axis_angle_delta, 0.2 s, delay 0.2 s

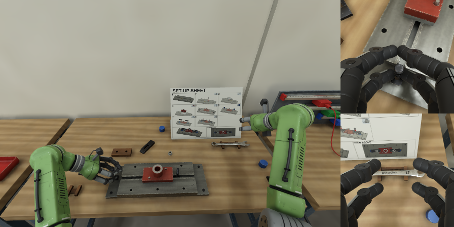R 650 -372 209, 71 0 -71, 0 -100 0, 40, tips 18 -28 147, 18 28 147, -18 28 147, -18 -28 147. L 517 221 71, 25 -67 -70, -94 -35 0, 0, tips 18 6 146, 18 -7 146, -18 -10 147, -18 12 147. Base. Camera 121 -2 658, 81 -2 -58, -2 -100 0

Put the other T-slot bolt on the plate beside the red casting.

right position: 0.0 0.0 0.0; rotation: 0.88 0.39 -0.26 0.1; gripper: 4.0; thumb: 0.0 -0.1 0.0; index: 0.0 0.0 0.0; middle: 0.0 -0.1 0.0; ring: 0.0 0.0 0.0
left position: 0.0 0.0 -1.3; rotation: 0.86 -0.09 -0.50 0.2; thumb: 0.0 -0.2 -0.1; index: 0.0 0.3 -0.1; middle: 0.0 0.6 -0.2; ring: 0.0 -0.6 -0.2
base: 0.0 0.0 0.0
